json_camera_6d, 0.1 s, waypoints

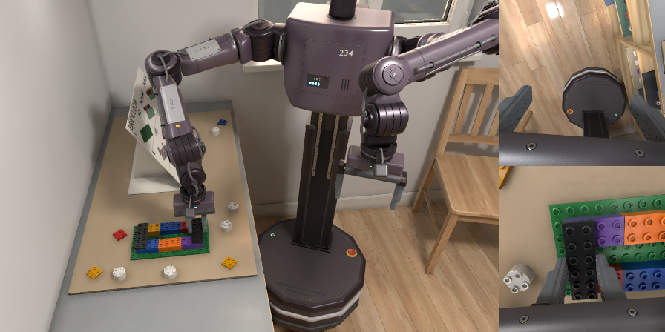R -152 181 1188, 0 78 62, -99 8 -10, 31. L 258 71 905, 0 78 62, -96 -18 23, 110. Base. Camera 1730, 0 -78 -62
{"right": {"position": [-0.152, 0.181, 1.188], "rotation": [0.123, 0.616, -0.778, -0.992, 0.078, -0.096], "gripper": 0.031}, "left": {"position": [0.258, 0.071, 0.905], "rotation": [-0.290, 0.595, -0.749, -0.957, -0.182, 0.226], "gripper": 0.110}, "base": [0.000, 0.000, 0.000]}

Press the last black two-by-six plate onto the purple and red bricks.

{"right": {"position": [-0.152, 0.190, 1.196], "rotation": [0.117, 0.616, -0.779, -0.993, 0.074, -0.091], "gripper": 0.000}, "left": {"position": [0.259, 0.071, 0.905], "rotation": [-0.290, 0.595, -0.749, -0.957, -0.183, 0.226], "gripper": 0.110}, "base": [0.000, 0.000, 0.000]}
